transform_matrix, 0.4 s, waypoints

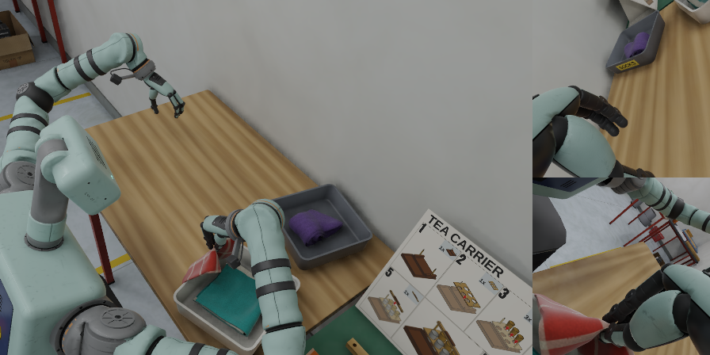R 414 -142 979, 4 12 -99, -25 96 11, 0, tips 13 30 106, 18 41 105, 3 42 107. L 559 302 1012, 5 -7 -100, -57 82 -9, 50, tips 13 -8 105, 17 -70 105, 3 -71 105. Base. Camera 48 -653 1784, 51 52 -68, 77 -63 10
right matrix: -0.968 -0.249 0.040 0.414 -0.242 0.962 0.124 -0.142 -0.069 0.111 -0.991 0.979; gripper: 0.000; thumb: 0.013 0.030 0.106; index: 0.018 0.041 0.105; middle: 0.003 0.042 0.107
left matrix: -0.819 -0.572 0.052 0.559 -0.574 0.816 -0.074 0.302 0.000 -0.090 -0.996 1.012; gripper: 0.050; thumb: 0.013 -0.008 0.105; index: 0.017 -0.070 0.105; middle: 0.003 -0.071 0.105
base: 0.000 0.000 0.000

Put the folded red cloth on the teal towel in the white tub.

right matrix: -0.968 -0.248 0.028 0.435 -0.240 0.957 0.165 -0.223 -0.068 0.153 -0.986 0.918; thumb: 0.014 0.047 0.100; index: 0.017 0.032 0.101; middle: 0.004 0.035 0.103
left matrix: -0.819 -0.572 0.051 0.559 -0.574 0.816 -0.073 0.302 0.000 -0.089 -0.996 1.012; index: 0.018 -0.070 0.106
